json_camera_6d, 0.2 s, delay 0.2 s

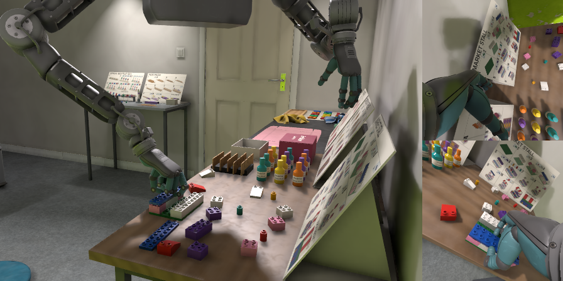R -117 156 950, -1 97 26, 91 12 -39, 16, tips 17 25 106, 18 68 107, 6 44 62, -10 42 56. L 346 -137 993, -17 77 62, -30 -64 71, 96, tips 15 12 123, 21 -106 124, 4 -106 125, -13 -107 122. Base. Camera 390, 2 -97 -22
{"right": {"position": [-0.117, 0.156, 0.950], "rotation": [0.410, -0.229, 0.883, 0.912, 0.115, -0.393], "gripper": 0.016, "thumb": [0.017, 0.025, 0.106], "index": [0.018, 0.068, 0.107], "middle": [0.006, 0.044, 0.062], "ring": [-0.010, 0.042, 0.056]}, "left": {"position": [0.346, -0.137, 0.993], "rotation": [-0.939, 0.061, -0.337, -0.296, -0.640, 0.709], "gripper": 0.096, "thumb": [0.015, 0.012, 0.123], "index": [0.021, -0.106, 0.124], "middle": [0.004, -0.106, 0.125], "ring": [-0.013, -0.107, 0.122]}, "base": [0.000, 0.000, 0.000]}

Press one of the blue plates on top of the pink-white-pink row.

{"right": {"position": [-0.117, 0.136, 0.946], "rotation": [0.409, -0.228, 0.883, 0.912, 0.116, -0.393], "gripper": 0.024, "thumb": [0.016, 0.019, 0.106], "index": [0.017, 0.073, 0.107], "middle": [0.006, 0.043, 0.067], "ring": [-0.010, 0.041, 0.060]}, "left": {"position": [0.346, -0.137, 0.993], "rotation": [-0.939, 0.061, -0.337, -0.296, -0.640, 0.709], "gripper": 0.096, "thumb": [0.015, 0.012, 0.123], "index": [0.021, -0.106, 0.124], "middle": [0.004, -0.106, 0.125], "ring": [-0.013, -0.107, 0.122]}, "base": [0.000, 0.000, 0.000]}
